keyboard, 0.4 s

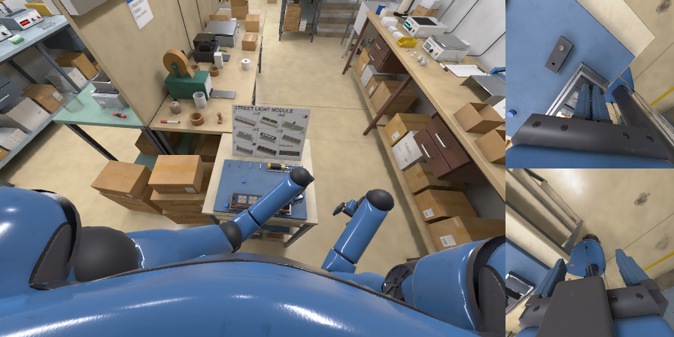R 414 746 208, 0 100 0, 79 0 -61, 94. L 168 750 295, 0 100 0, 36 0 -93, 7. Base. Camera 845, 0 84 54, 100 0 0

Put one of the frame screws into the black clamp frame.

L> f6 x7
